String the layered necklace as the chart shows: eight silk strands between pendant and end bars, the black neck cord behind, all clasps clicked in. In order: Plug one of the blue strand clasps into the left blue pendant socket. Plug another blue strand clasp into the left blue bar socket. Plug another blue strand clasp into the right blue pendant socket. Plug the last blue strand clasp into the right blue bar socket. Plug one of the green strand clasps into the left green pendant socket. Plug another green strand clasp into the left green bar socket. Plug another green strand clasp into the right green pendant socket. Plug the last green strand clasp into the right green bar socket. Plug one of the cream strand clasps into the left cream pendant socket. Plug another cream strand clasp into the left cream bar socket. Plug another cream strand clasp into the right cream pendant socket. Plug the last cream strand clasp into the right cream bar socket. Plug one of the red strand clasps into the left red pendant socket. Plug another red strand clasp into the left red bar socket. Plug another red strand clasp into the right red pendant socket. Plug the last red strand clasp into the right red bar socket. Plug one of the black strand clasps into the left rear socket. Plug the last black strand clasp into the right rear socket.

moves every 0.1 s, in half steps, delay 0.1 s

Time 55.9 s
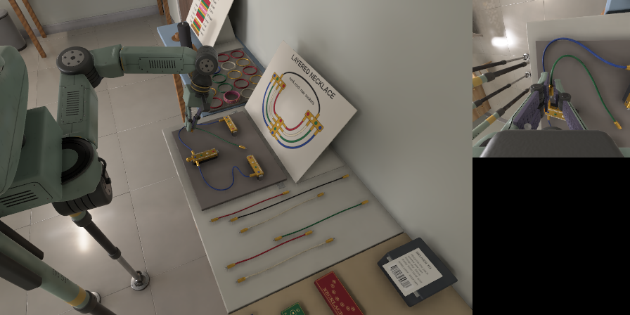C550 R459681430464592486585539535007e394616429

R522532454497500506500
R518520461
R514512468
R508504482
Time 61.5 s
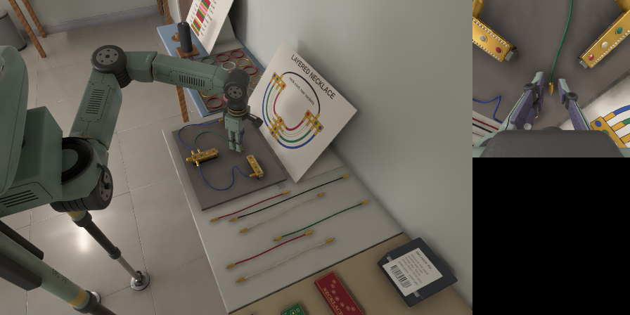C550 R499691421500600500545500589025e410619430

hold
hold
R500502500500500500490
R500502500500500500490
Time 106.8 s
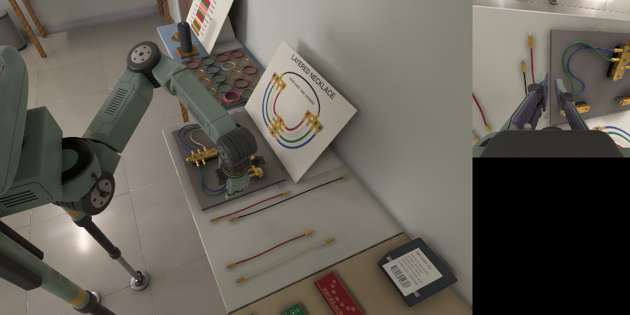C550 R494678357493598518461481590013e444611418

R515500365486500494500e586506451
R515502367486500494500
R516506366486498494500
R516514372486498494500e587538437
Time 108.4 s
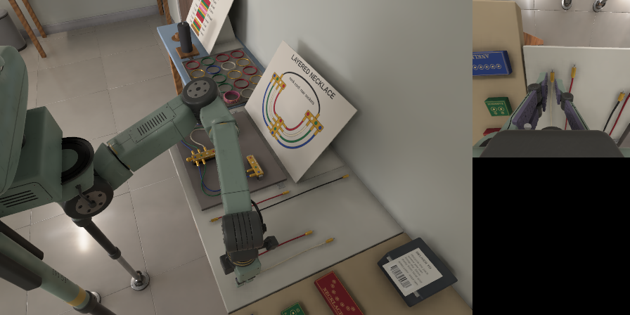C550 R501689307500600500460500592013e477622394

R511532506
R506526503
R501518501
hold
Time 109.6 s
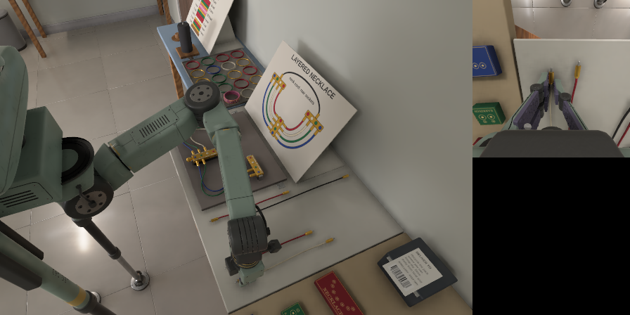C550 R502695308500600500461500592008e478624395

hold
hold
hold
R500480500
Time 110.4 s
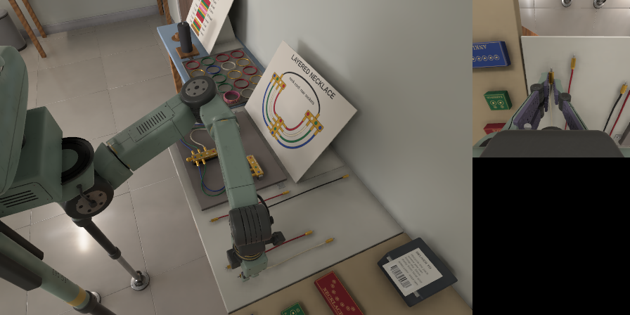C550 R506681310501600497461503592007e475619397

R548374521490500495500e478468512
R552370523492500494500e480464505
R555374523490500493500
R564386527493500493500
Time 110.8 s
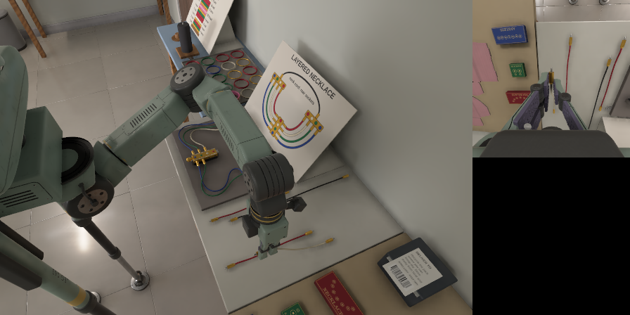C550 R516655314505599490462511592007e471612398

R580396535495498491500
R596416544499498490500
R605434550500500489500
R599448558503502489500
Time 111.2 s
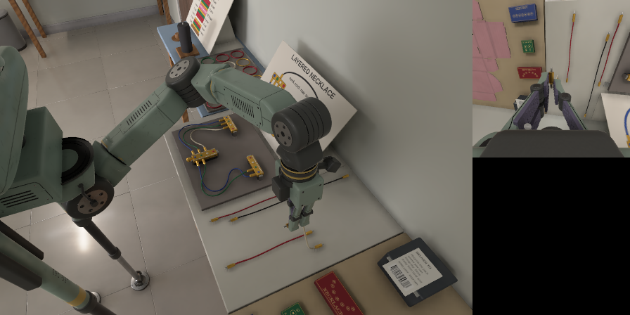C550 R535636322511599487462516591007e471606394

R578456562506504489500
R542452565505508490500
R508446567503512492500
R484442576502514490500
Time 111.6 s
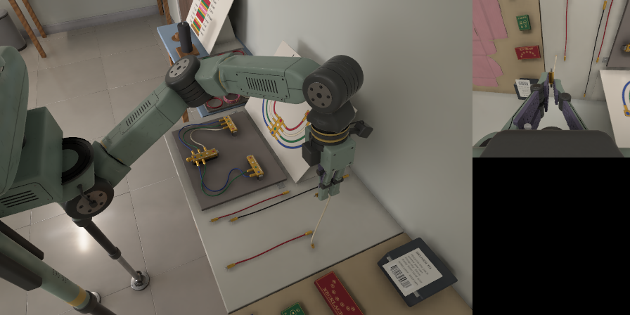C550 R545626336517598489469516594007e470603393

R469444584503518492500
R460458598504522493500e450502555
R453474610507526496500e445514561
R448490626510528496500
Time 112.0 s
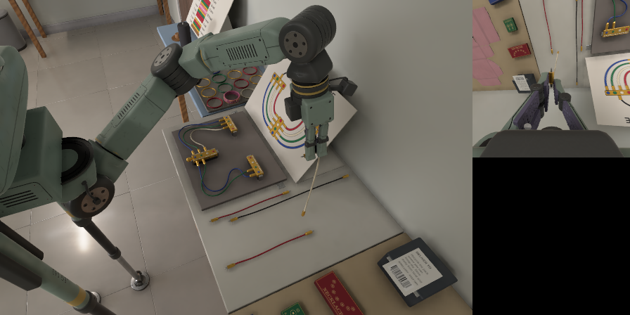C550 R537617355521597489484515598007e459603405

R444498633511530497500
R441502638513532496500
R439502643514534495500e409510555
R441502641516534496500e410504544
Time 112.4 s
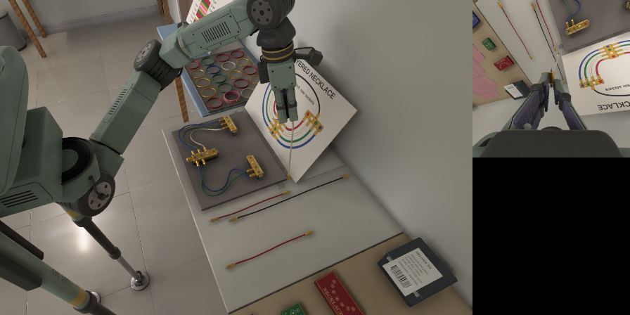C550 R525617384523597492507507600007e442607418

R442500637516534499500e413496533
R447502627516530499500e420494523
R450502619516528499500
R453510599514528500500
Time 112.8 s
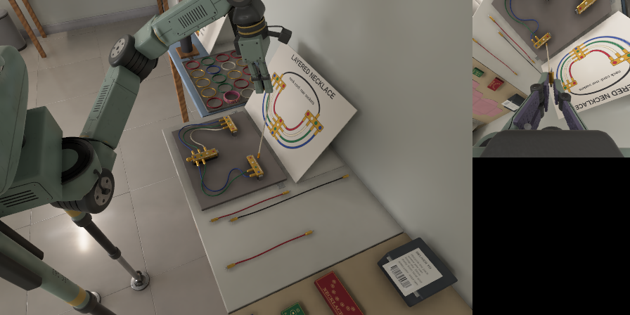C550 R514617411524597497529496596007e425607424

R457522582513528502500e443504513
R453548561511530503500e437512515
R444568542508534506500e427520516
R429570515505536506500e418524515
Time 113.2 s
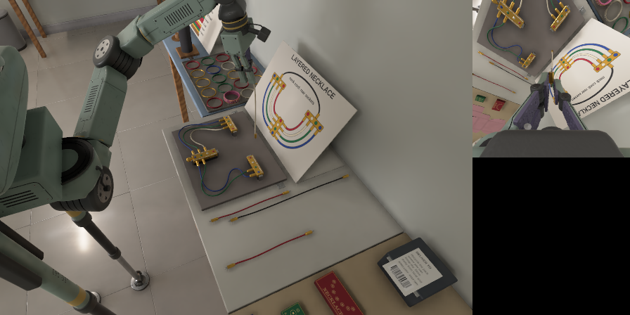C550 R504626424521598500550489586007e412611428

R414554488504536507500e411520507
R402536463503534506500e405504496
R400528449500532508500e408502490
R408522441500530508500e427504489
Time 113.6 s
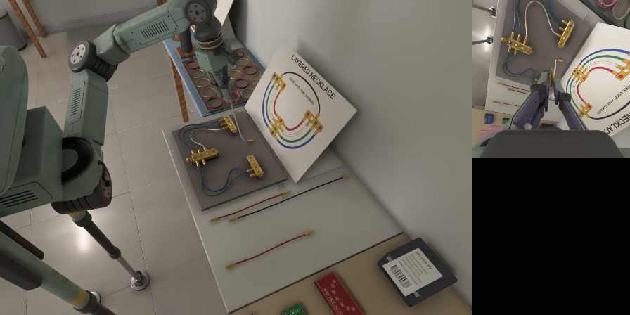C550 R485635419518598498570489571007e392613428

R424522434500528508500e435490481
R468518426500526508500e476478487
R511518418500526508500e526478498
R543524415501528507500
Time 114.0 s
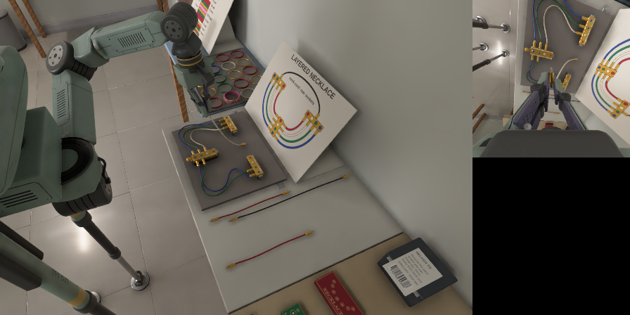C550 R476639404512599497583492556007e387610425

R558532415501526507500
R563548415503520509500e603502513
R565570417504516510500e610506509
R554588427505512511500e602510503
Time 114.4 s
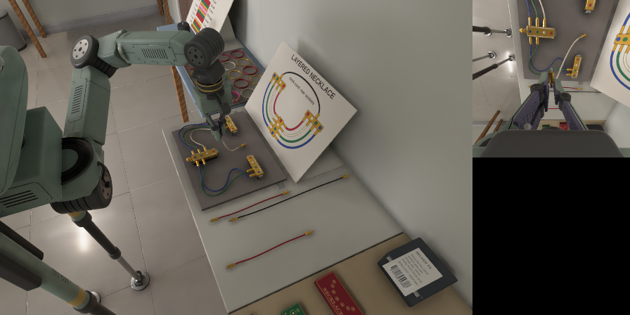C550 R488649387504600497591497542007e407609427

R537594437502510514500e589512498
R501592460495504521500
R469586491488500531500
R453582523483500538500e503534511
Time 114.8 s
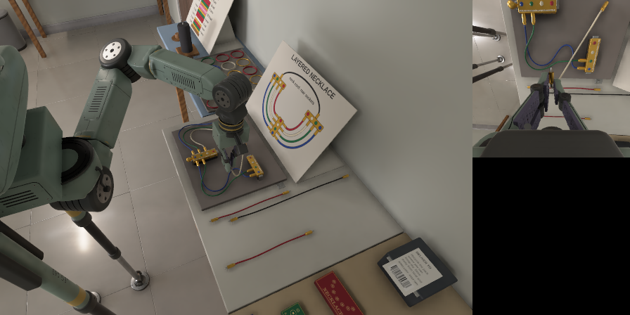C550 R490668378488599496592513538007e420614428

R452578543482500539500e493534513
R460570557485500536500
R471560560488500531500
R479546556492500521500e498514504
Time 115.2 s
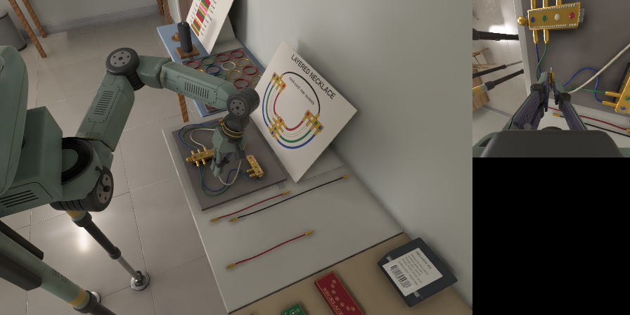C550 R482683389463592484585540535007e420622430

R480532549e487486498
R483516541e479482498
R488510531e482494501
R494506520
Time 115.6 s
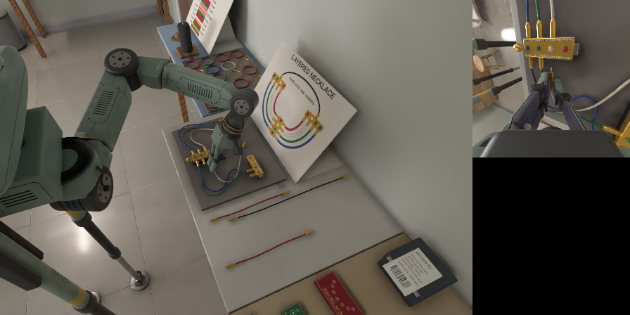C550 R478688397460590483583544534007e416620430

hold
hold
hold
hold
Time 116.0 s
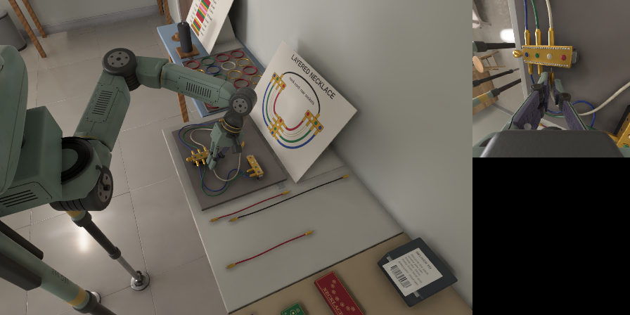C550 R478688398460590483583544534007e416620430

hold
hold
hold
hold
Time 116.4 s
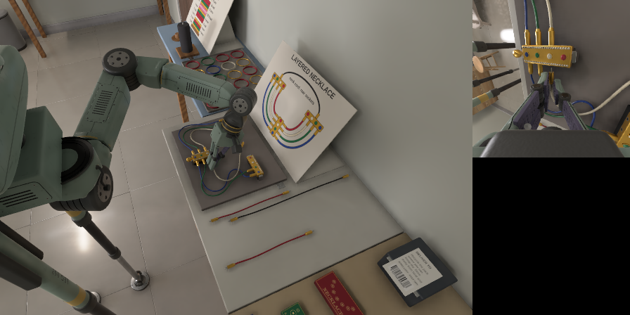C550 R478688398460590483583544534007e416620430

hold
hold
hold
hold
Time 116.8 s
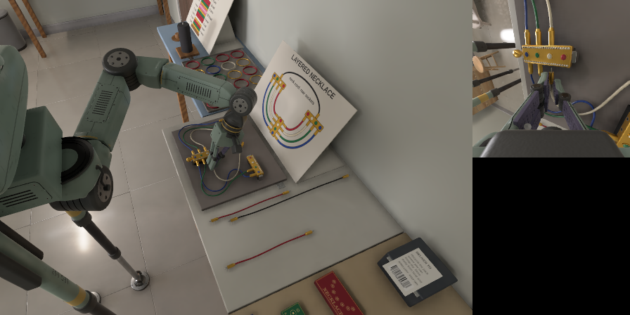C550 R478688398460590483583544534007e416620430

hold
hold
hold
hold
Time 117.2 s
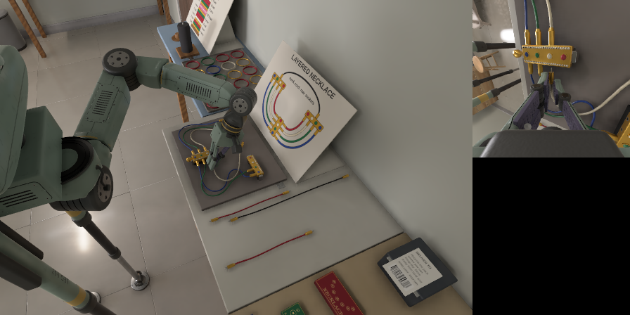C550 R478688398460590483583544534007e416620430

hold
R499500501
R497500506
R495500510
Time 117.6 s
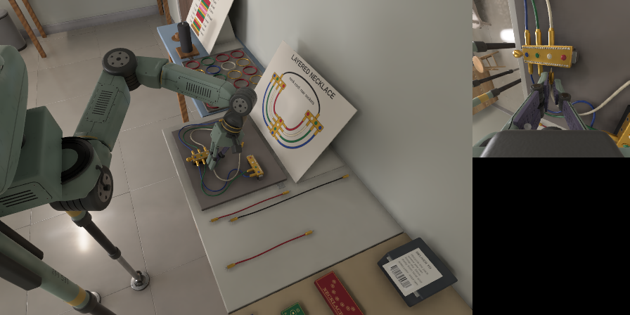C550 R478688399460590483583544534007e416620430

R495500510
R495500510
R495500513
R494500514501500501500
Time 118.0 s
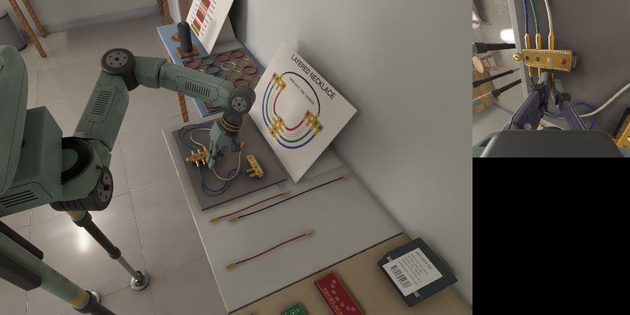C550 R477688400460590482583544534007e415621431

R494500514
hold
hold
hold
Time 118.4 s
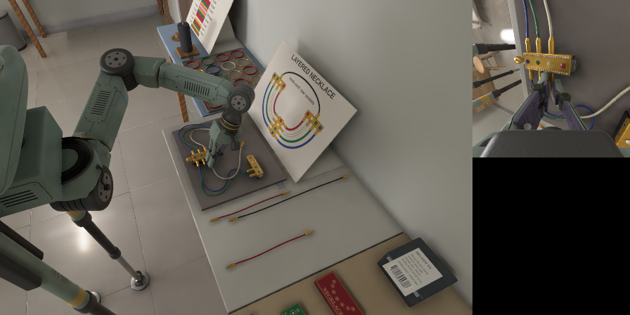C550 R477688401460590482583544534007e414621431

R497500506
R498500504
R499500501
R500500500501500501510
R500500500501500501506
hold
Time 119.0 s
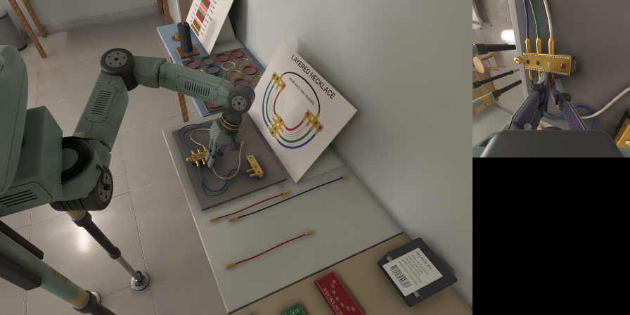C550 R477688401459590483583544534013e414621431

hold
R504492502
R511478506
R524464516502508493504
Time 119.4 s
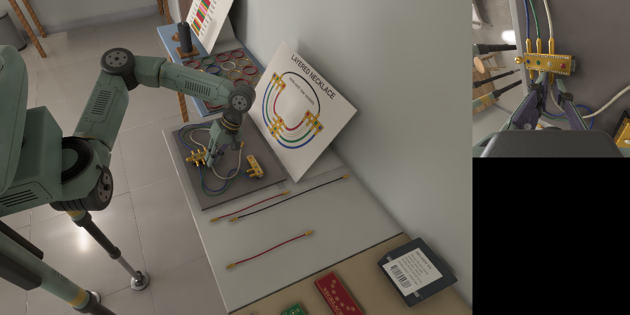C550 R478686402459590483583544535013e415620430

R540458534506526483500
R555464552508542473508
R567476568507554463500
R573496574504560460504
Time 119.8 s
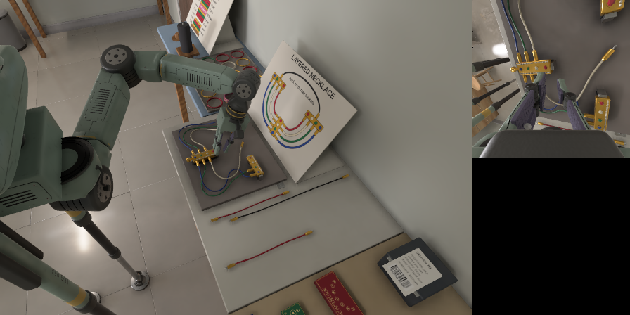C550 R489679411473596496595528512023e416618430

R570516571501560460500
R561526561500552465500
R544526544498538472500
R526518528496524482500
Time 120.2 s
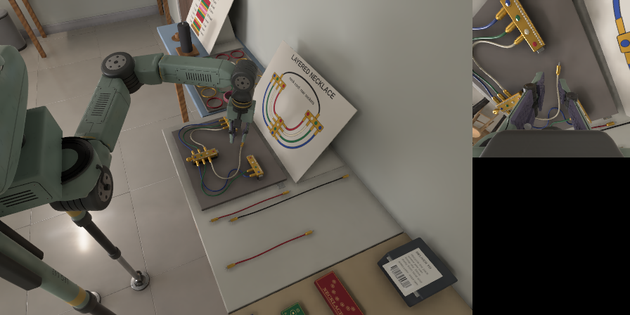C550 R501683424496600501597504477025e413626432

R511510512
R503504503
R501502499501500499500
hold
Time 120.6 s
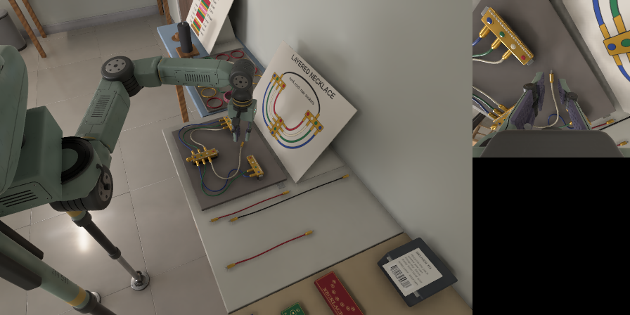C550 R502684425500600500596500472025e412628432

hold
R497512489500498500500
R495526480500496500500
R495534480500496500500
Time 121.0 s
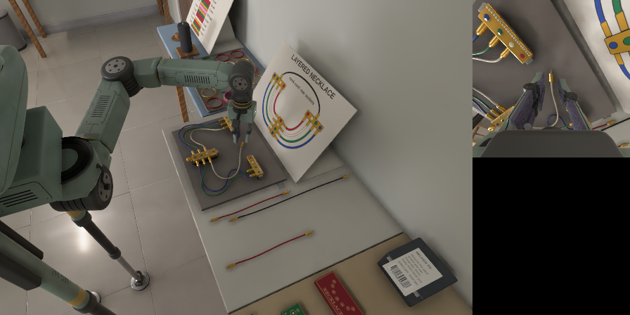C550 R502686423500600500596500473025e412629432

R495534489
R497526494
R499516499
R500508500
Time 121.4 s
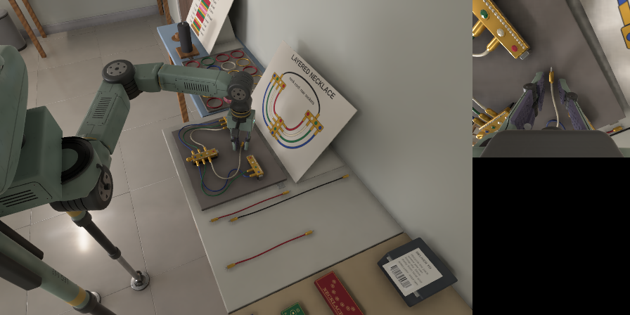C550 R501692421500600500597500474025e412631433

R500504500
R500502500500500500490
R500502500500500500490
R500502500500500500490
R500502500500500500490
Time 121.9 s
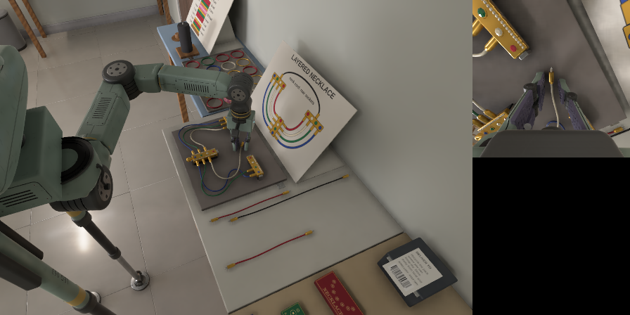C550 R501692421500600500597500474019e412631433

R500502500500500500485
hold
hold
hold
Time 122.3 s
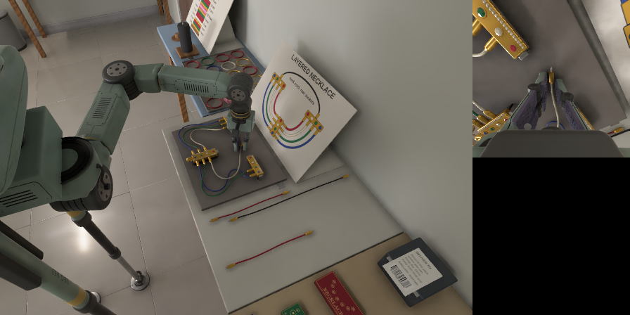C550 R501692421500600500597500474010e412631433

hold
hold
hold
hold
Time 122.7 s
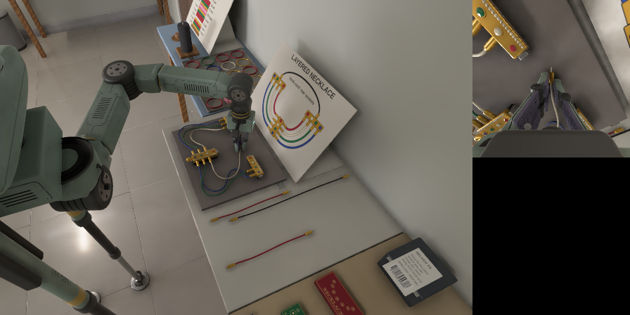C550 R501692421500600500597500474007e412631433

hold
hold
R497480494499506499500
R492460486497514494500
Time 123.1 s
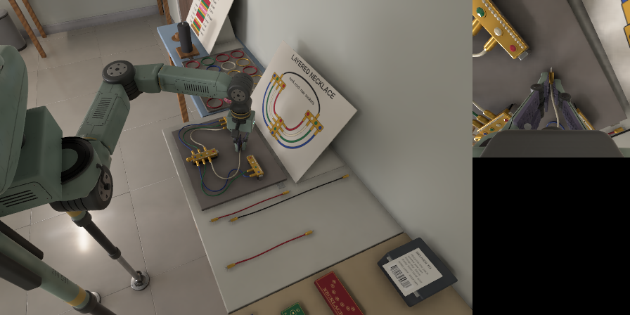C550 R501692421500600500597500474007e411631433

R481444466492538483500
R472446444487560474500
R465462425481570471500
R466484411475574471500
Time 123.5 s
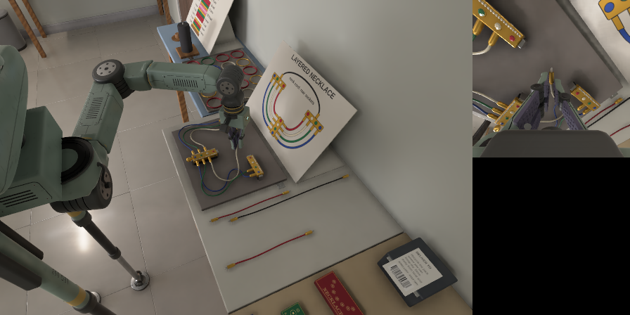C550 R497682413513599492583485446007e399634433

R476506413474570475500
R489520425474564481500
R511532448476552487500
R532538475482536492500
